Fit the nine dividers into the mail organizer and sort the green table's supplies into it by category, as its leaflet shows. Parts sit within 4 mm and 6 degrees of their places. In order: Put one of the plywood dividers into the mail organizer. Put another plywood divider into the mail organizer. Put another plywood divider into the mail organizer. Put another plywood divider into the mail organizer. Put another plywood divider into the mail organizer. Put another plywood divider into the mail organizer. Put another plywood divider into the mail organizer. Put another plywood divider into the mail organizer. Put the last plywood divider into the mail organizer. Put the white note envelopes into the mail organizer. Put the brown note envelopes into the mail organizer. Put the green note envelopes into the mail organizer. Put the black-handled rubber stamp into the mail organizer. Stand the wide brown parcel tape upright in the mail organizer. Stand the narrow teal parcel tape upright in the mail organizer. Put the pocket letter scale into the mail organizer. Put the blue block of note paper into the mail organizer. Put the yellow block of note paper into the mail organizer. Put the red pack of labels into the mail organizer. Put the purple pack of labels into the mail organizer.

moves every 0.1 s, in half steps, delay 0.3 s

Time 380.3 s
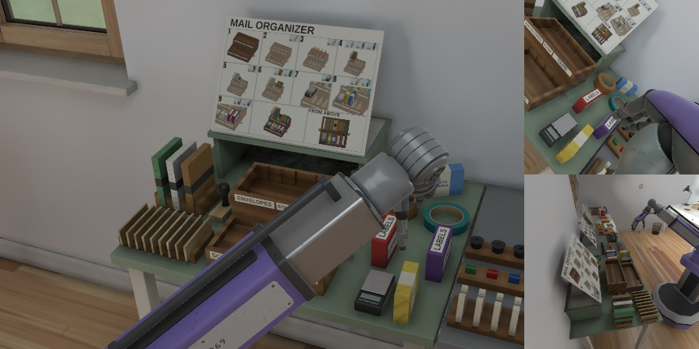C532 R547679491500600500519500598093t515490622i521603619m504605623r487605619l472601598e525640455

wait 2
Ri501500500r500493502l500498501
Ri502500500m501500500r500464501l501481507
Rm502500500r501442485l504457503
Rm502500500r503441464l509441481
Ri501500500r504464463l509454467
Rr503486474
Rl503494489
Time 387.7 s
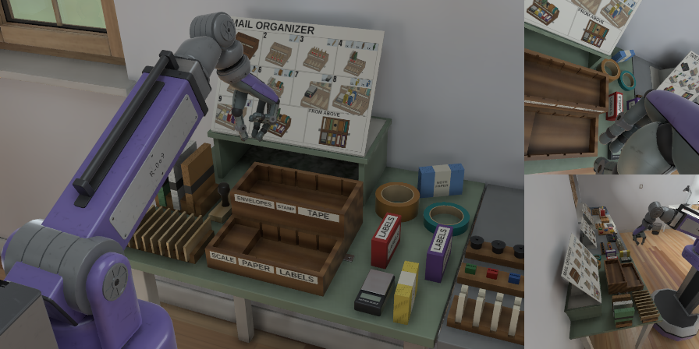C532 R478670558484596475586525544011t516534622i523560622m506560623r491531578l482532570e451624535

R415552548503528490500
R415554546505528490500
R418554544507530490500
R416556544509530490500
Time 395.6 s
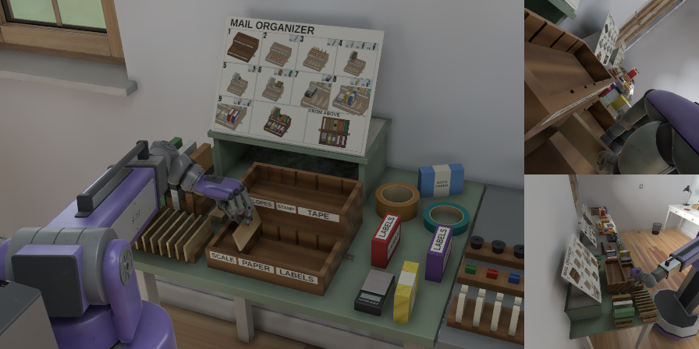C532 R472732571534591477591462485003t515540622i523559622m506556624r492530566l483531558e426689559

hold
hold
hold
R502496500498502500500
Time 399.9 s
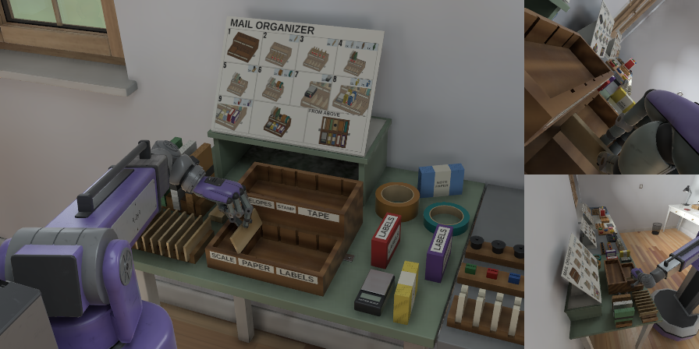C532 R472733571532592479590463476003t515539622i523559622m507556623r492530566l483531558e427690560

hold
hold
hold
hold
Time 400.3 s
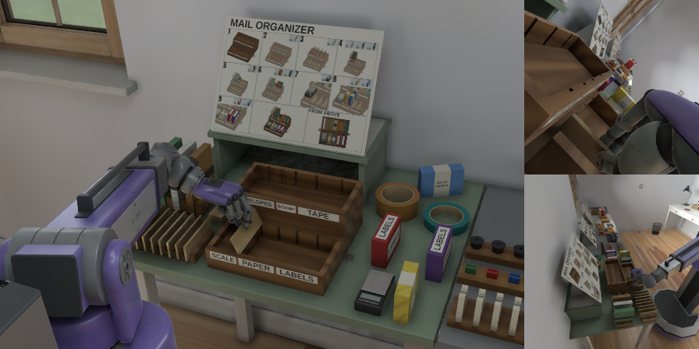C532 R472733570533592481590463476003t515539622i523559622m507555623r492530566l483531558e427690559

hold
R502502498
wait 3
R504498498504500508500
R508498496507500516500
R510498495509502519500
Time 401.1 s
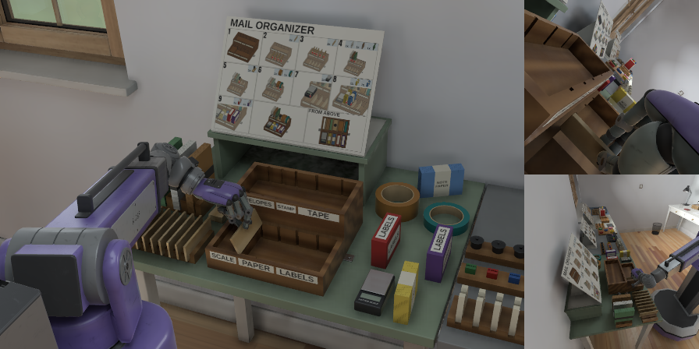C532 R472734570533592481590463476003t516539622i523559622m507555623r492530566l483531558e427690559

R510498495509502521500
R514500493511500525500
R517500491512500529500
R517502489514500531500
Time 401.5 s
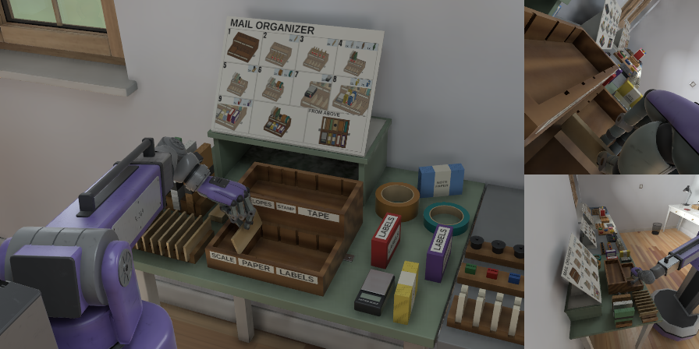C532 R473734570521597486593476473003t516539622i523559622m507555623r492530566l483531558e432685557

R517506491514500529500
R510514495509500519500
R504522498
R500528498
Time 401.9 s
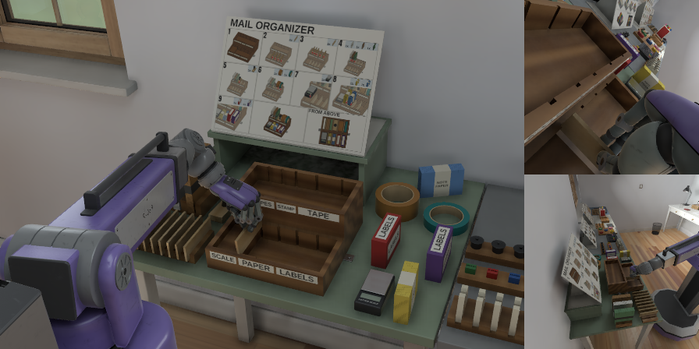C532 R475735569499600495596499472003t516539622i523559622m507556623r492530566l483531558e442680551

R500528498
R500526498
R500520498
R500510498
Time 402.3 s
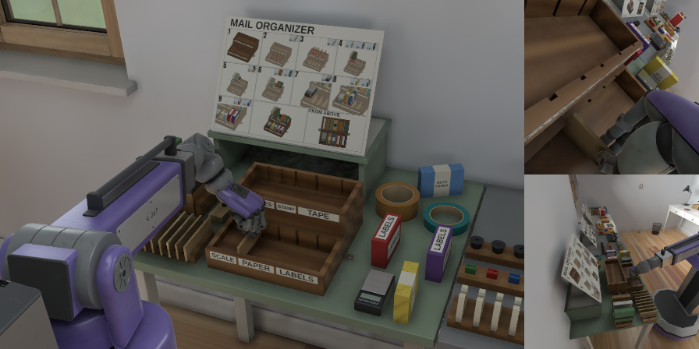C532 R476740568496600497596502472003t516539622i523559622m507556623r492530566l483531558e443684551

hold
hold
Rt500503499m500498499r500500499
R502498498t499500500i500499500m500499500r500500499l500500499
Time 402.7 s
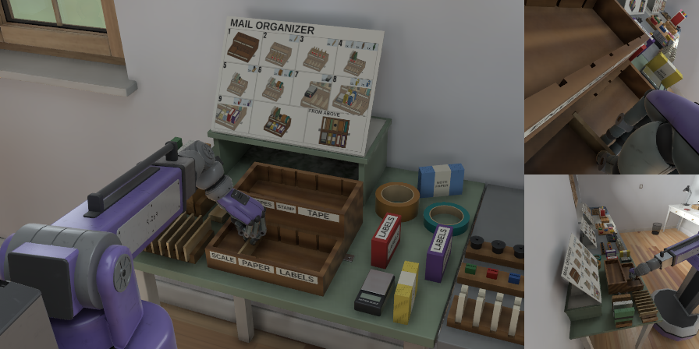C532 R476743568497600497596502472004t516539622i523559622m507556623r492529566l483531558e443686551

Rt500499500i500501500m500501500r499500500l499500500
R500496500r499500500l500500501
R500480500t500499500i500502501m500501500r500501500l501500501
R496464500m500502500r501500500l501500500
R476452507t500498500i500502501m500503500
R447448517t500497500m500504499r500500505l500500502
R423454526i501500500r500500506l500499506
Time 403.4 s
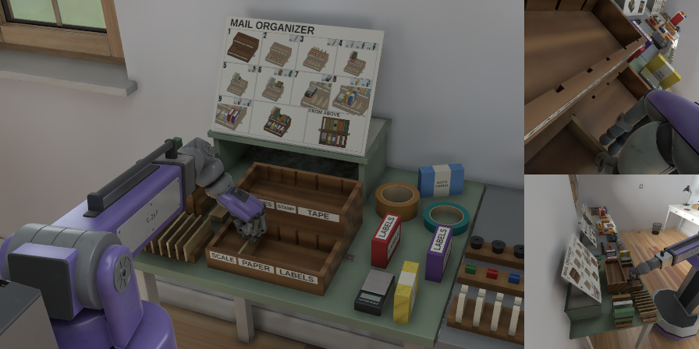C532 R475739569497600497596502472007t516537622i523560622m507557623r492530566l482531558e443683551

R408464531502500500500r499501508l500500510
R400474535502504500500t499499500r499501507l500501509
R396482537502510498500r500501503l500502506
R396490539502514498500r500501502l500501502
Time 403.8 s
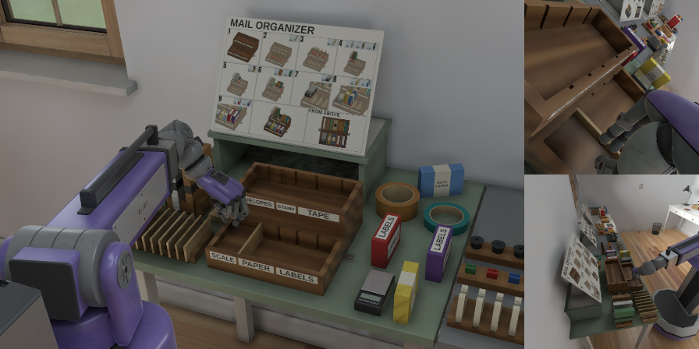C532 R460730574497600497596502472012t516535622i524561623m507561623r492530573l482530564e431675555

R396496539504514498500l500501502
R396502539504514498500
R396506539502512498500
R400514537500508500500l500500501
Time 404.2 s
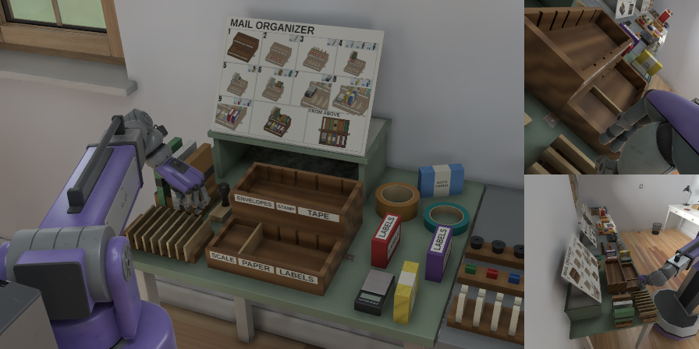C532 R438727582499600500593500464012t515534622i524561623m507561623r491531578l482532569e412674564

R404522535
R424532528l500500501
R445536521
R469534512
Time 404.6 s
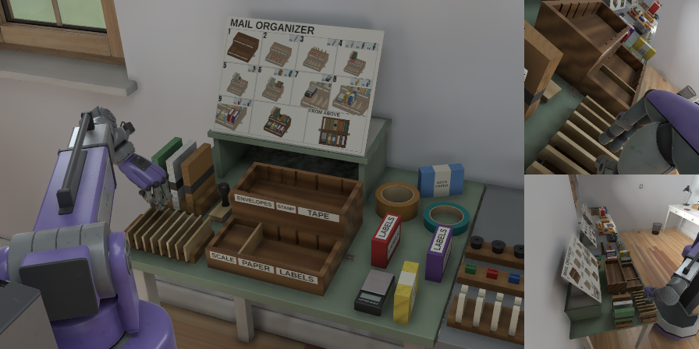C532 R416730590501600500591499458012t515534622i524561623m507561623r491531578l482532570e394677573

R488526505
R498514500
hold
hold
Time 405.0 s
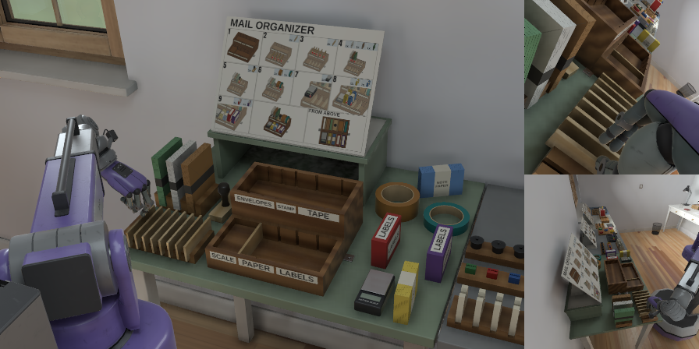C532 R408737593501600500591500459012t515534622i524561623m507561623r491531578l482532570e387683577

hold
R500508498
R500518498
R500520500
R500518500t500501500i500499500m499499500
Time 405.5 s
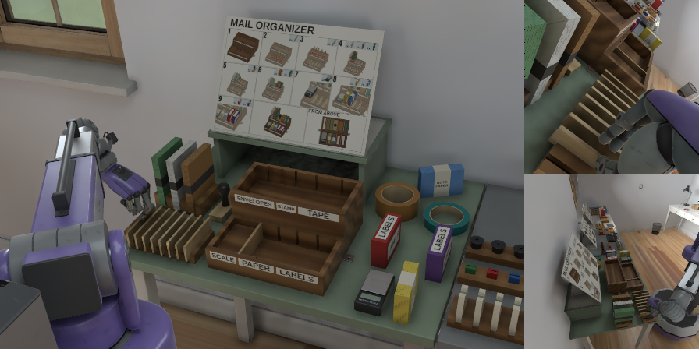C532 R408738593500600500591500459012t515534622i524561623m507561623r491531578l482532570e387684577

R502512498t500505500i500496499m499496500
hold
Rt500504500m500497500
R502500498i500501500m500496500
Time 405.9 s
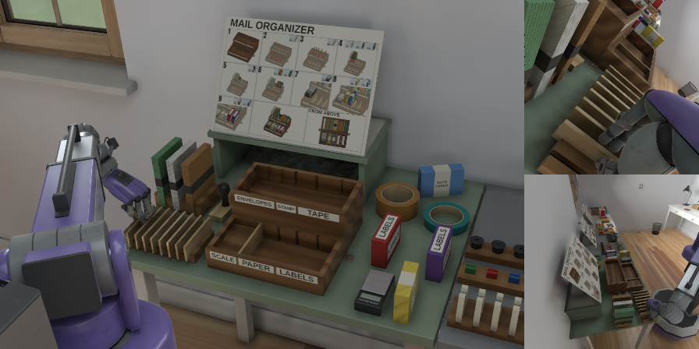C532 R408743593500600500591500459011t515535622i524560622m506560622r491531578l482532570e387687577

Rt500499500m500498501
Rm500501500
Ri500501501
hold
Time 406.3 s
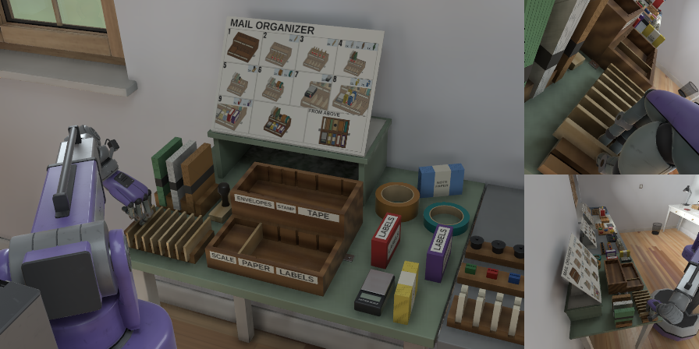C532 R408743593500600500591500459004t515538622i524558622m506556623r491531578l482532570e387687577

Rt501504499i500504501m500498500
Rt501510497i499501500m500495499r500499497l501500498
Rt501512496i499498500m500493498r500499496l502499496
Rr500499496
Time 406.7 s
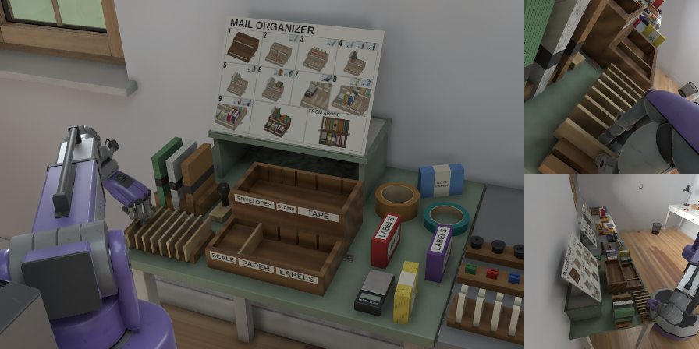C532 R408743593500600500591500459007t515537622i524560622m506557622r491531578l482532570e387687577

Rr500499496l502499496
Ri500499500m499492497r500499496l501499496
Rr500499496l501499496
R502496498t501509497m499493497r500499496l501499496
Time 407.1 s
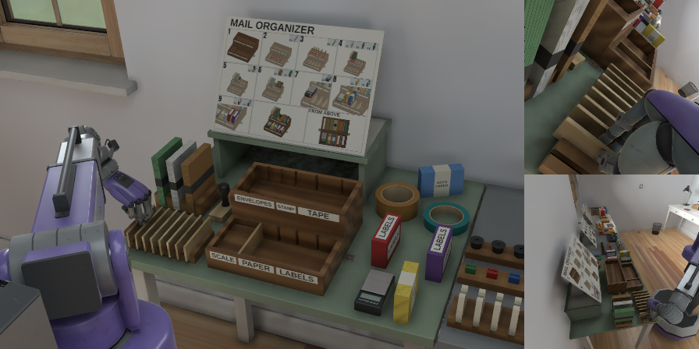C532 R408743593500600500591500459003t515540622i523559622m507556623r492530575l483531566e387687577

R502484498t501508497r500499496l501500497
R500466498r500499496
R500446504506502502500t501507497r500499496l500501499
R499428510512502503500i500501500r500500496l500501499
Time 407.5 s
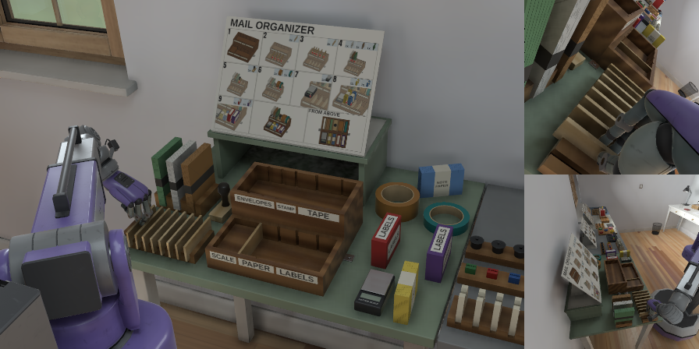C532 R408743593500600500591500459003t515540622i523558622m506556624r492529570l484530561e387686577

R502410506514502503500i500499500l500501499
R506400496516502503500t499506498m500495498
R519404473514504503500r500501498
R535418448512506503500
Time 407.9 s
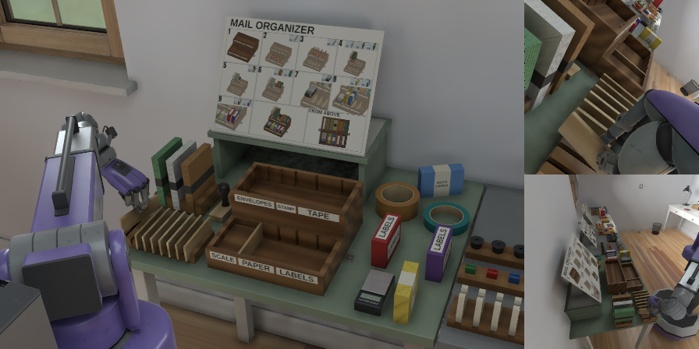C532 R408730595499600505591503458003t516540622i523560622m506555623r492528567l483531558e388674575

R554450429506508500500
R568484422498508496500
R582504430493502490500
R591510441489494483500
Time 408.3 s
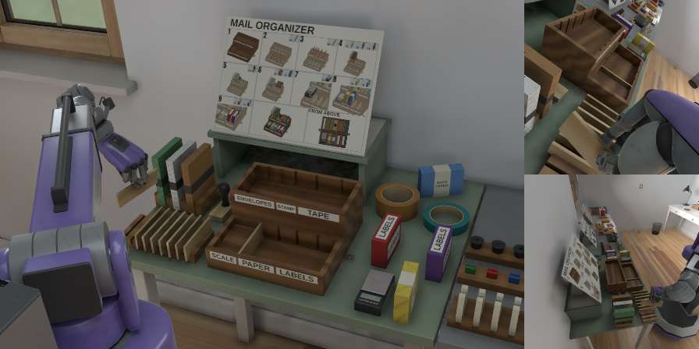C532 R413712588497599515589509455003t516539622i523560622m506555623r492529565l483531557e395659563

R597514451487490479500
R598518457483490479500
R602520463481490479500
R604522471479490479500t498506498l501500502
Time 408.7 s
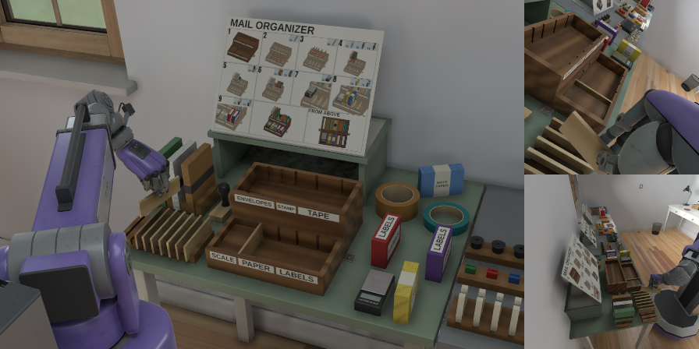C532 R431712574505599510590500456003t516539622i523560622m506555623r492529565l483531557e406663552

R605522478477490479500
R605522484477488479500
R607524490475488481500
R604528498475492483500
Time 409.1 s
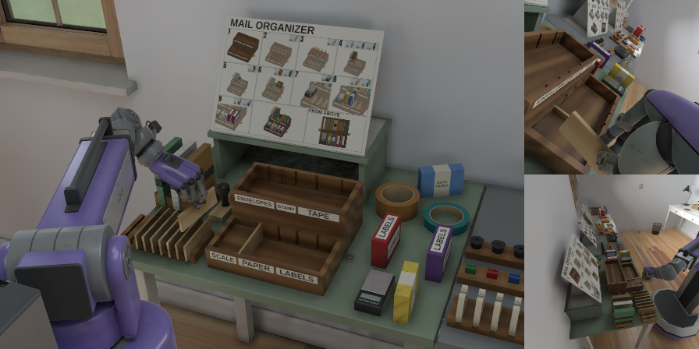C532 R453717567519598497591482464003t515539622i523560622m506555623r492529566l483531558e418671550

R588536501481500489500
R568542502488506495500
R544540502494506500500
R524532501496504500500
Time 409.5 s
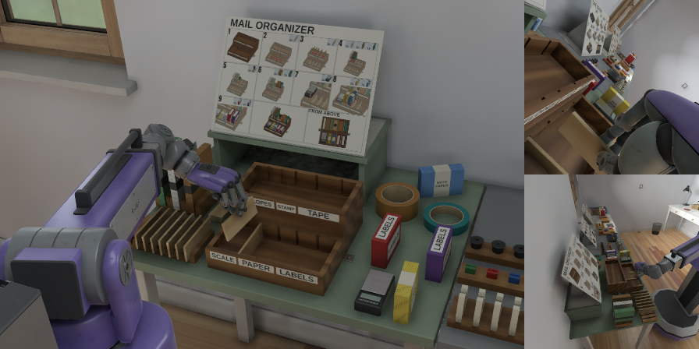C532 R475722565531593482590465474003t515539622i523559622m506555623r492529566l483531558e431681554

R508518500
R504508498
hold
hold
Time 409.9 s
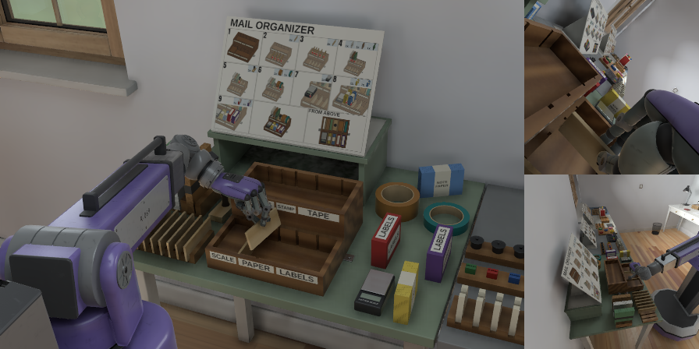C532 R483730565530592476589464472003t515539622i523559622m506555623r492529566l483531558e437687557

hold
R500498498498496498500
R498500500496488496500
R498500500494482494500
R498500498494480492500
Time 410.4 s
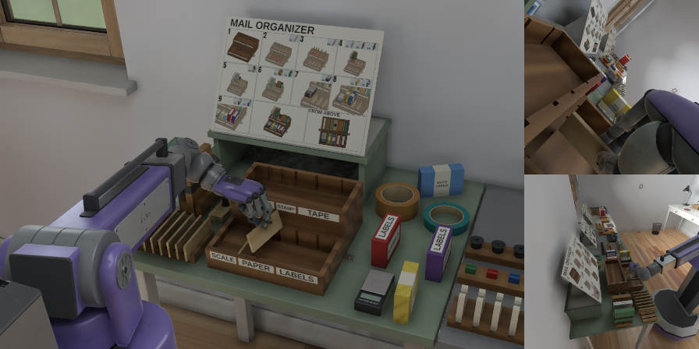C532 R483730565531592476589463473003t515539622i523559622m506555623r492529566l483531558e437688557

R498502498496484494500
hold
R500504498
R502506498500500500500
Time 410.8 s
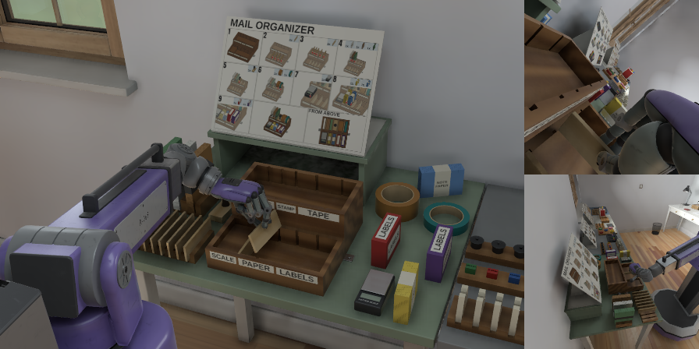C532 R483730565538589477590458486003t515539622i523559622m506555623r492529566l483531558e434690553

R500506500500498500500
R498504500500494500500
R498502500500494500500
R502502500500498500500
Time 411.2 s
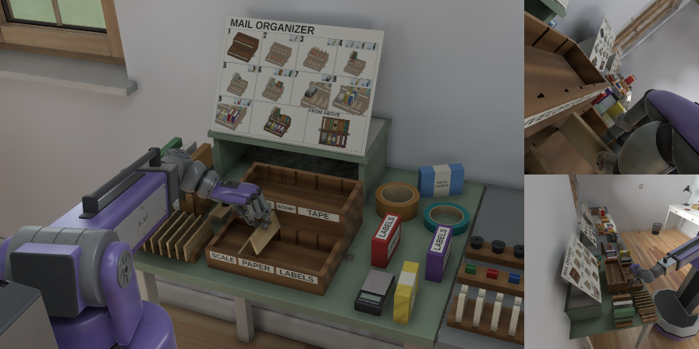C532 R483732565539589477590457487003t515539622i523559622m506555623r492529566l483531558e433691553

R504502500500502500500
hold
hold
hold
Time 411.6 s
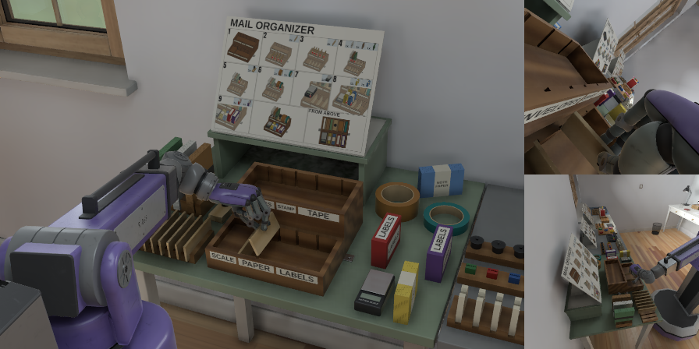C532 R482732566540589478590457490003t515539622i523559622m506555623r492529566l483531558e433692552

R500500498502502502500
R502500498506502502500
R502502498508502500500
R500504496510502499500
R498504496508504496500
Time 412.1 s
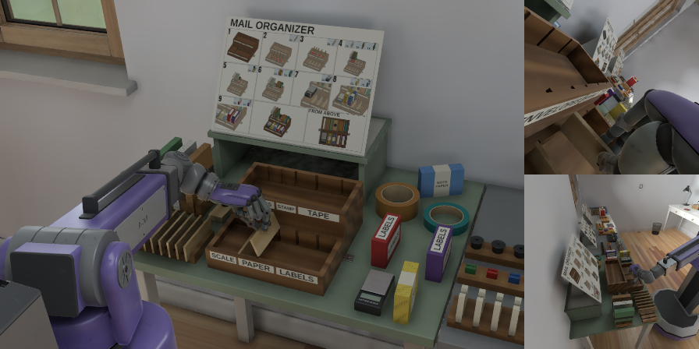C532 R482733566539589478590458488003t515539622i523559622m506555623r492529566l483531558e433691552

R496502500506508496500
R498502500504506498500
R500502496504500498500
hold
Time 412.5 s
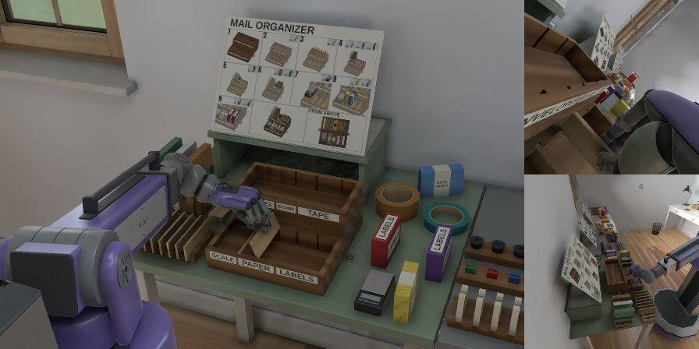C532 R482734565540590483589457483003t515539622i523559622m506555623r492529566l483531558e433692552

hold
hold
R506498496504500508500
R508496494507500518500
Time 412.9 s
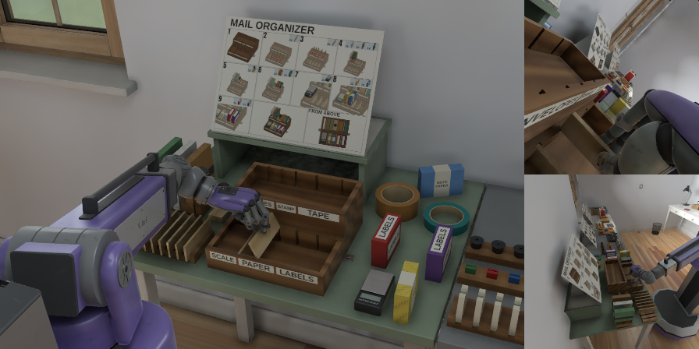C532 R482734565541590484588457481003t515539622i523559622m506555623r492529566l483531558e432693551

R510496493511502523500
R510498493511502523500
R512498493511500525500
R514500493512500529500
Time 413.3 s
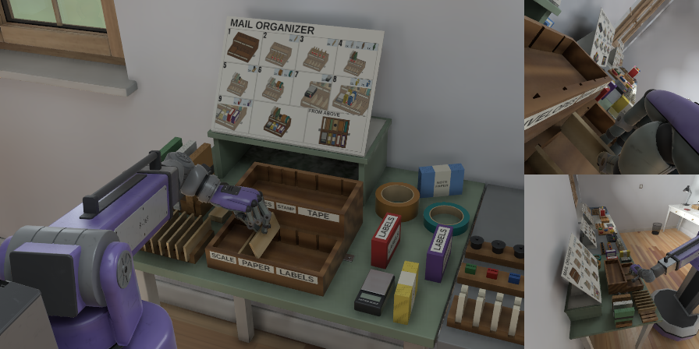C532 R483734565533593487591465480003t515539622i523559622m506555623r492529566l483531558e436688549

R517504491514500533500t500506498m500495497
R517506491514500531500
R510512493509500519500
R504522496504500506500
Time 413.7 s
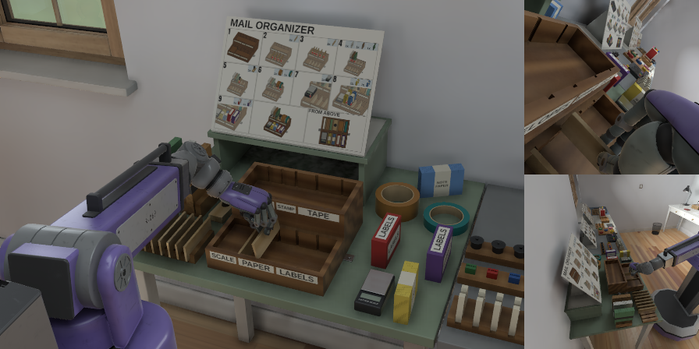C532 R485734564514599495596485477003t515539622i523559622m506555623r492529566l483531558e445682545

R500528500
R500530498
R500524498
R500518498
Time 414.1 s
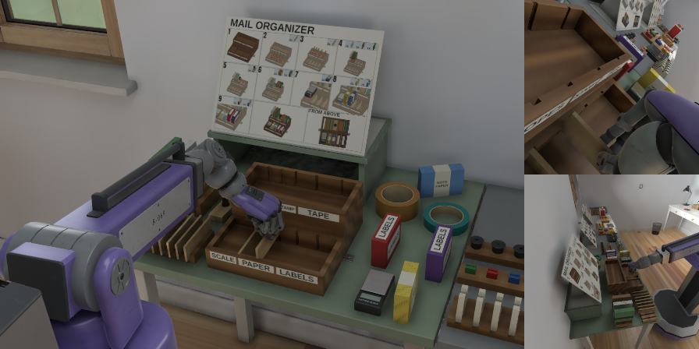C532 R486738563503600501597497477003t515539622i523559622m506555623r492529566l483531558e449683543

R500510498
hold
hold
Rt500504499m500496498
